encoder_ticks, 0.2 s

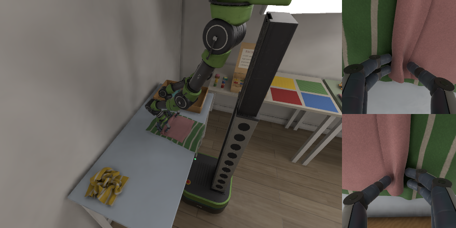R joints -16 12 52 12 -105 15, 392 -106 824, -5 0 -100, 100 -1 -5, 25, tips 0 -22 145, 12 19 147, -12 21 147. L joints -19 17 45 13 -103 17, 406 80 824, -5 0 -100, -100 0 5, 26, tips 0 22 146, 12 -21 147, -12 -21 147. Torso joints 844. Base. Camera 38 882 1760, 27 -70 -66, -94 -35 0
1864,2187,2639,2181,850,2223,25,0,-22,145,12,19,147,-12,21,147,1830,2239,2564,2197,878,2243,26,0,22,146,12,-21,147,-12,-21,147,844,0,0,2048

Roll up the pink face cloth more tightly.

1861,2172,2665,2178,856,2227,15,0,-17,145,12,13,147,-12,16,147,1825,2224,2591,2193,881,2251,15,0,16,146,12,-16,147,-12,-15,147,844,0,0,2048
